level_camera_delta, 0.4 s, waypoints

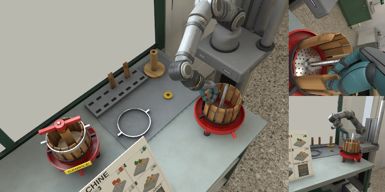R 202 841 588, 17 93 -32, 89 0 46, 2, tips 13 33 105, 20 48 106, 5 46 106. Base. Camera 1024, -5 80 59, 100 6 0

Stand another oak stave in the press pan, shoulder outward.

R500508500500501501498t502512495i499495498m499493497 B500499500
